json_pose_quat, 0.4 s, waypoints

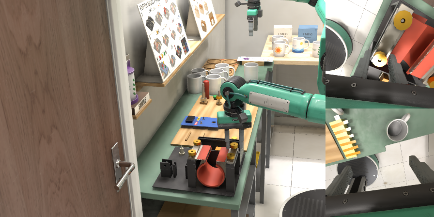R 517 -397 307, 0 0 -100, 0 -100 0, 110. L 381 585 144, 0 -1 -100, 93 36 0, 34. Base. Camera 69 1851 849, 38 -84 -39, -92 -38 -7
{"right": {"position": [0.517, -0.397, 0.307], "rotation": [0.000, -1.000, 0.000, 0.001], "gripper": 0.110}, "left": {"position": [0.381, 0.585, 0.144], "rotation": [0.001, 0.564, 0.826, -0.003], "gripper": 0.034}, "base": [0.000, 0.000, 0.000]}

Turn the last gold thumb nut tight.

{"left": {"rotation": [0.002, 0.429, 0.903, -0.005]}}
